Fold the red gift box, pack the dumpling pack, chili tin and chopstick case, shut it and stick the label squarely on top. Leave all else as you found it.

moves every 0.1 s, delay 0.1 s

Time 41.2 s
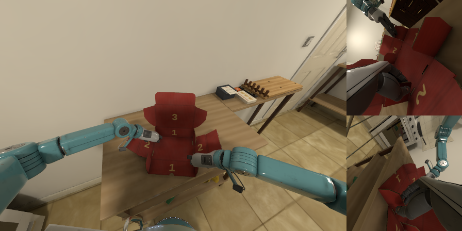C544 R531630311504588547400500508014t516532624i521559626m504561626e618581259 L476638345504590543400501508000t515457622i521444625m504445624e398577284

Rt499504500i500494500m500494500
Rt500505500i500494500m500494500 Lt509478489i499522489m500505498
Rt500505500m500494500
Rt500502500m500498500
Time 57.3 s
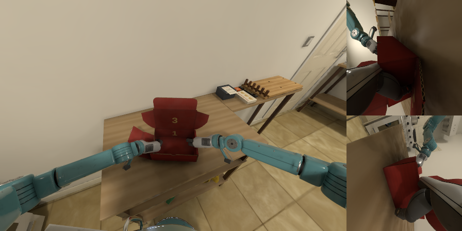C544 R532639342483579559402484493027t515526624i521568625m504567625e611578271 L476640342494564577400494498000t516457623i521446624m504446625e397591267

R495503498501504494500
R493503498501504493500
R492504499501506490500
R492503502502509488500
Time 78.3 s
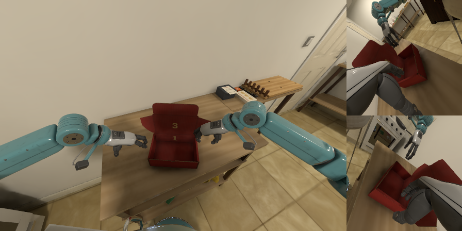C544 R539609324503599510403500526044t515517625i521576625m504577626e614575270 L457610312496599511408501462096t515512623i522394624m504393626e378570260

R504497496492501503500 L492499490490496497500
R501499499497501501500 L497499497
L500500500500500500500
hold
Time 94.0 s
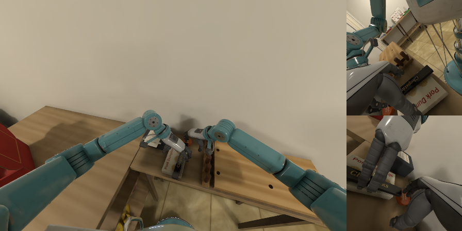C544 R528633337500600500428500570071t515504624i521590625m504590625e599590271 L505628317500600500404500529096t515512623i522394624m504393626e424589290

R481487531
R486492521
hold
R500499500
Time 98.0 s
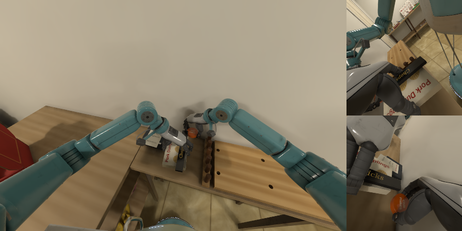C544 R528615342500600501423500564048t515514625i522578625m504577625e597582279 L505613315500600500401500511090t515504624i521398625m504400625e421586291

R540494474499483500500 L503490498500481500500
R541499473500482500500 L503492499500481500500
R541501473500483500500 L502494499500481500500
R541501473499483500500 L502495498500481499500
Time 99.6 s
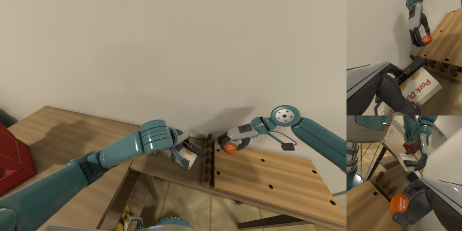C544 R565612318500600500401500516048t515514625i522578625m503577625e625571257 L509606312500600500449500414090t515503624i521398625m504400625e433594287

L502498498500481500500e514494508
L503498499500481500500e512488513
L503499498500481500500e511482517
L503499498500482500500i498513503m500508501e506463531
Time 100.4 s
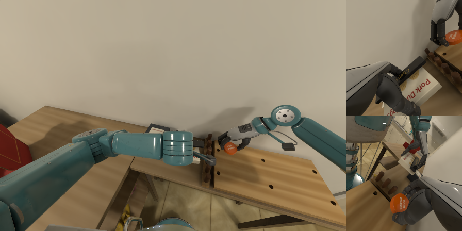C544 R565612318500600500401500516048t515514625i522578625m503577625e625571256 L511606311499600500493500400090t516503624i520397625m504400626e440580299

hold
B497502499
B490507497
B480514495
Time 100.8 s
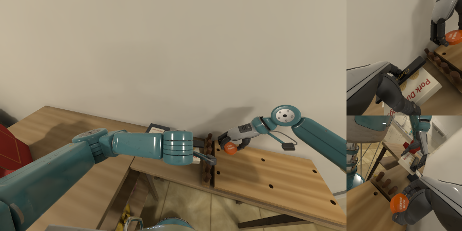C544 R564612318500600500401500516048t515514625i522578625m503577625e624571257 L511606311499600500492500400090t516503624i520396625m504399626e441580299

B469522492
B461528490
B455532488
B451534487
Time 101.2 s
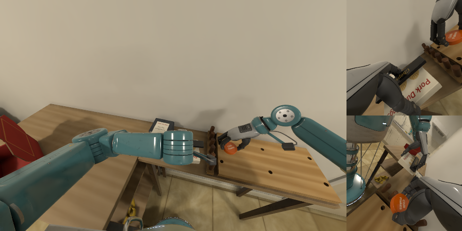C544 R565612318500600500401500516048t515514625i522578625m503577625e626571260 L511606311499600500492500400090t516503624i520396625m504399626e442580302

B450535486
B452535486
B455532488
R500500501 B460528490
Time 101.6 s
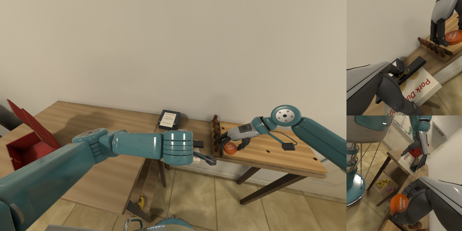C544 R565612318500600500401500516048t515514625i522578625m503577625e627571260 L511605311500600500492500400090t516503624i520396625m504399626e442580302

Lt500477501i500514503 B468523491
B478516493
B488508497
B496503499
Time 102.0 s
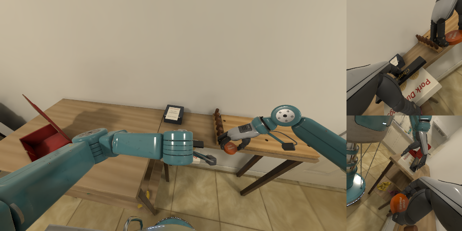C544 R565611318500600500401500516048t515514625i522578625m504577625e626571258 L511605311500600500492500400090t516503624i520397625m504399626e442580301

B500504499
B499508497
B496513495
B494519494
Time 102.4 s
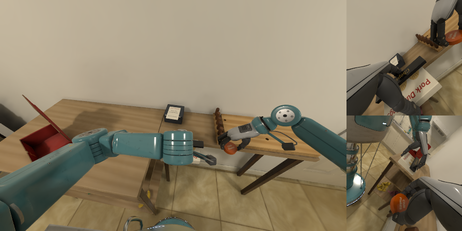C544 R564612318500600500401500516048t515514625i522578625m503577625e625571257 L511606311499600500492500400090t515503624i520397625m504399626e441580299

B493524493
B492528491
B491532489
B490536488
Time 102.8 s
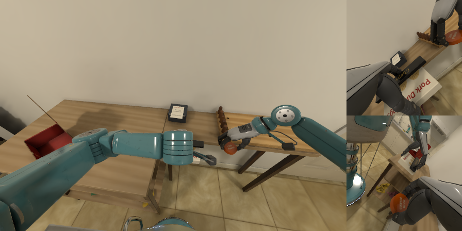C544 R564612318500600500401500516048t515514625i522578625m503577625e626571257 L511606311499600500492500400090t515503624i520397625m504399626e442580299

B489540486
Lt499476501i500513503 B488544485
B488547484
B487551483
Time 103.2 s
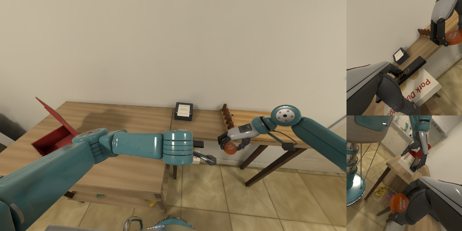C544 R564612318500600500401500516048t515514625i522578625m504577625e627571258 L511606311499600500492500400090t515503624i521397625m504399626e443580300

B486554482
B485557481
B484560480
B483562479
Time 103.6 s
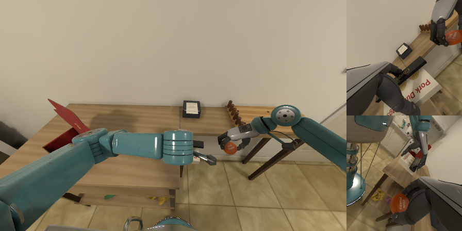C544 R564612318500600500401500516048t515514625i522578625m503577625e628571258 L511606311499600500492500400090t514503624i521397625m504399626e443580300

B483564478
B483566478
Lt502477501 B483568477
B482569477
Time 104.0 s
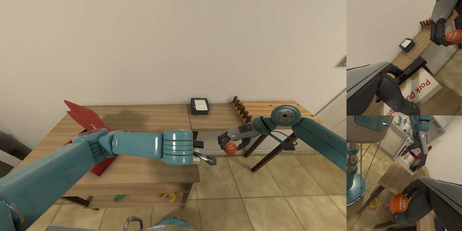C544 R564612318500600500401500516048t515514625i522578625m503577625e628571258 L511606311499600500492500400090t514503624i521397625m504399626e444580300

B482570477
Rt502521496i498486498m501493498 B482570477
B482570476
B482570476
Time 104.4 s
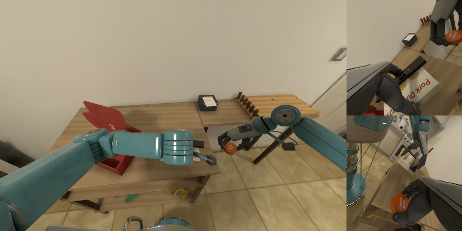C544 R565612318500600500401500516048t515514625i521578625m504577625e628571259 L511606311500600500492500400090t515503624i521397625m504399626e444580300

B482570476
B482569477
B482568478
B482566478
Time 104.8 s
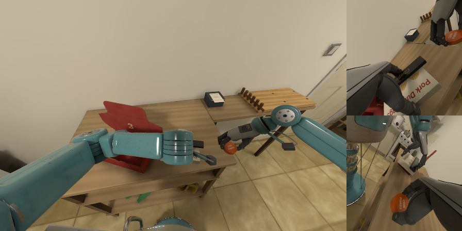C544 R565612318500600500401500516048t515514624i520578626m504577625e625571257 L511606311500600500492500400090t515503624i521397625m504399626e441580300

B483564478
B484563479
B484561480
B485558480
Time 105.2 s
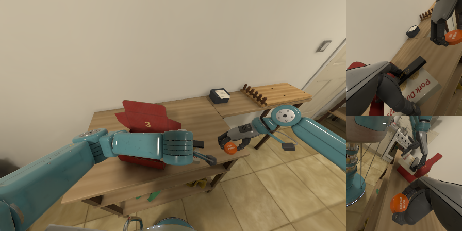C544 R564612318500600500401500516048t515514624i520578626m504577625e628571258 L511606311500600500492500400090t515503624i521397625m504399626e443580300

B486554481
B486551483
B487548484
B488545485
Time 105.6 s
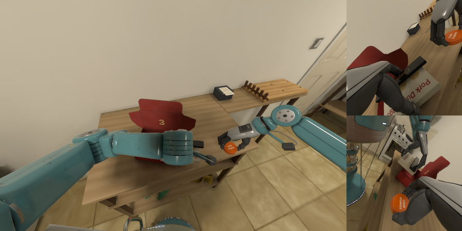C544 R564612318500600500401500516048t515514624i520578626m504577625e627571258 L511606311500600500492500400090t515503624i521397625m504399626e443580300

B489541486
B490537488
Rt500521497i500486498 B491533489
B492528490
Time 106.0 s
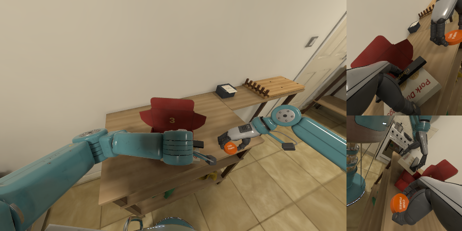C544 R565612318500600500401500516048t515514624i520578626m504577625e626571258 L511606311500600500492500400090t515503624i521397625m504399626e442580300

B494523492
B495519494
B496515495
B497510497
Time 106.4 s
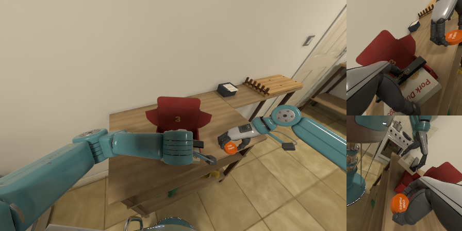C544 R565612318500600500401500516048t514514625i521578626m504577625e625571257 L511606311500600500492500400090t515503624i521397625m504399626e441580299

B498505498
hold
hold
hold
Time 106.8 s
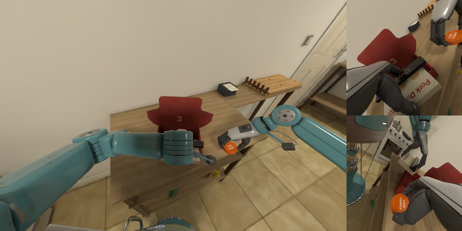C544 R564612318500600500401500516048t514514625i521578626m504577625e624571257 L511606311500600500492500400090t515503624i521397625m504399626e440580300

hold
L500506521e492488507
L501514543500499500500e487484508
L500517553e489489505
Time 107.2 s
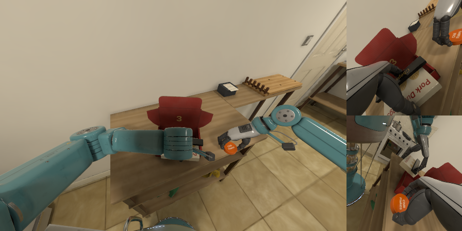C544 R564611318500600500401500516048t514514625i521578626m504577625e625571257 L511607317499600500492500400090t515503624i521397625m504399626e439578301

L500518551500499499500e494495502
L500524544e498501500
L500532534501499499500e501506497
L500542519501499500500e502513493
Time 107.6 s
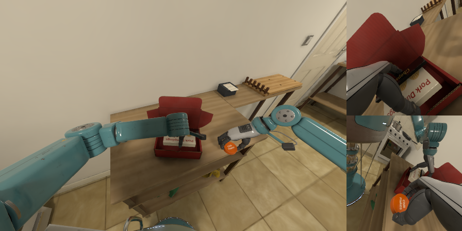C544 R564612318500600500401500516048t514514625i521578626m504577625e625571257 L511617337500600499494499400090t515503624i521397625m504399626e437575302

L499547507e502518490
L499540501e501516490
L500528500t502476501i499513503e501511493
Rt502521496m500494499 L500519500e502507495
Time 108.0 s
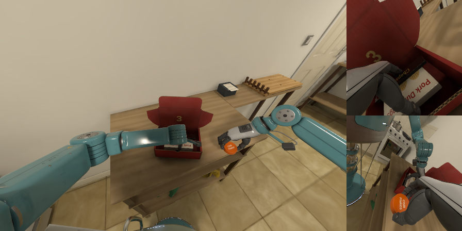C544 R565611318500600500401500516048t514514625i521578626m504577625e625571257 L511635340500600500494500400090t515503624i521397625m504399626e438582298

L500516499e501506496
L500508500
hold
hold
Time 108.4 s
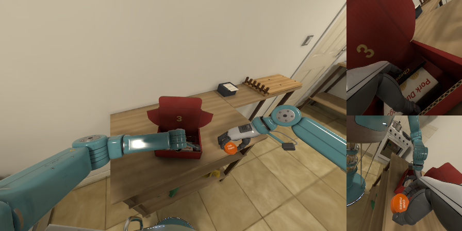C544 R565612318500600500401500516048t515514624i521578626m504577625e625571257 L511640340500600501494501400090t516503624i520397625m504399626e439584297

L500502500499500500500t500483501i500510502m501506500
Lt500494501i500503501m500502500
Lt500501500i500499500m500499500
Lt500501500m500499500
Lt500501500i500499500m500498500
Lt500501500m500498500
Lt500505500i500499500m500497500
Lt500506499i501501500
Lt500505499m500498500
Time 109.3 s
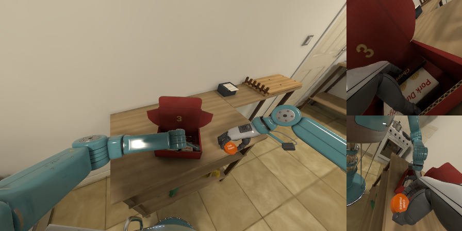C544 R564612318500600500401500516048t515514624i521578626m504577625e625571257 L511640340500600501494501400096t516508624i520393624m504396626e438584297

L500501499i501502501
hold
L500495499i500502501
L500475499t499500500i500504501
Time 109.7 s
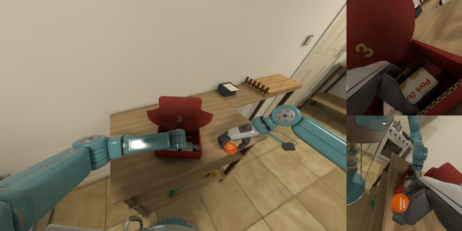C544 R564612318500600500401500516048t515514624i521578626m504577625e625571257 L511640340500600500495500400096t516513623i521392623m504394626e438584297

L499455499t499491502i500502501m500503500
L499445495t499485502m500508500e495479513
L496448492500503501500t500484502m500511500e493478512
L490461493502509503500t500488500m500511500e484481508
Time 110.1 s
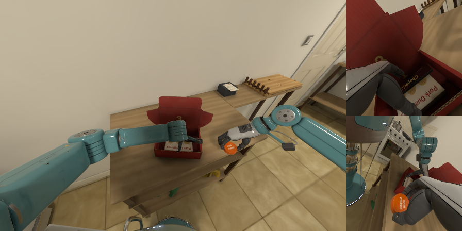C544 R564611318500600500401500516048t515514624i521578626m504577625e625571257 L511624339500600500494500400095t515506624i521395624m504397626e437578300

R496500501 L483474495503515504500t500490500m500511500
R479503507 L480486497503517505500t500491500m500512500
R462505512 L480493499503518505500t500488500m500512500
R454506515500499500500 L480497500504518505500t500486500m500512500
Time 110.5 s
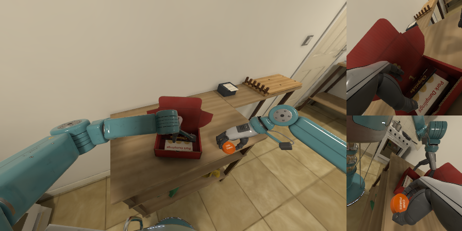C544 R561612319500600500401500516048t515514624i521578626m504577625e623573259 L504612337495600505476503403073t515491625i521395624m504411626e427572302

R454507515 L480497500504518505500m500512500
R454506514 L480497499503518505500t500501499i500504501m500501499
R455506514 L480497499503518505500t500497499i500510502m500501499
R455506515501499500500 L479497499504518504500t500500499i500504501m500503500
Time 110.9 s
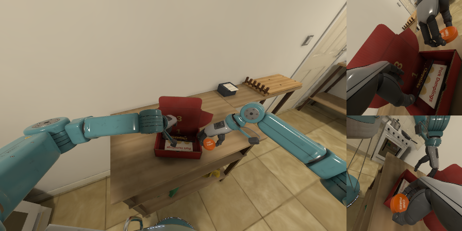C544 R541615325500600499401500515048t515515624i521578626m504577625e610578271 L496610336490599512450506414054t515479625i521396625m504425625e415568300

R454507514 L479497500504518504500t500499500i500506500m500504500e473484491
R454506514 L480498500503518505500t500499500i500509499m500504500e475484491
R459505513 L480498499503518505500i500510499m500504500
R476503508 L481498499504518504500t500498500i500510499
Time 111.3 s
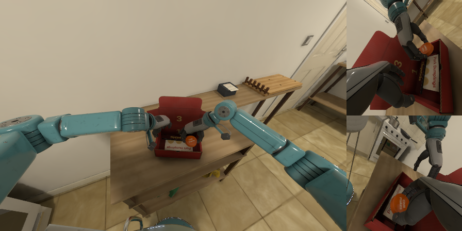C544 R521618331500600500401500514048t515515624i521578626m504577625e595581281 L487609337488597521428506431048t515479624i521406626m504426625e403562296

R492501502 L482497500505517504500i500511500
L484498501505517503500t500498500i500513500
L485499502505518502500i500513500
L485499503506518502500i500501500m500501500
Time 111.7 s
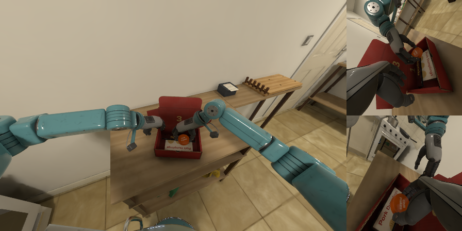C544 R515619333500600500401500514048t515515624i521578626m504577625e589581284 L479608337489594531412505452038t515478624i521420625m504430625e394558290

L487499503507518501500t501491498i500503499m500503499
L488500503507517500500t500500501i500502500m500499500
L489501504508517500500t500501500m500499500
L490501504508518500500i500503501
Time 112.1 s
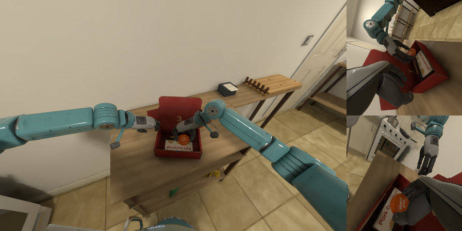C544 R515619333500600500401500514048t515515624i521578626m504577625e590581284 L474607338497591542403508478029t516473623i521426625m504431625e387554284

L491501505508518500500t500499500i500500501m500501500
L491501506508517499500t500501500i500502500m500500501
L491501506508517499500
L492501506508517499500m500499500
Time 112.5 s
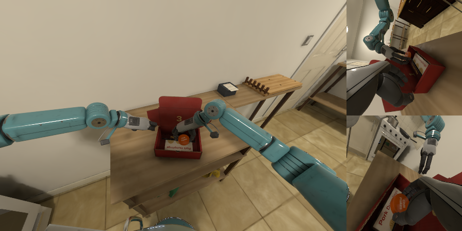C544 R515619333500600500401500514048t515515624i521578626m504577625e590581283 L470608341510585552401509505031t515475624i521428626m504430625e383551281

L493502506508518499500
L493502506508518498500
L494501506509518497500
L494501506509517497500
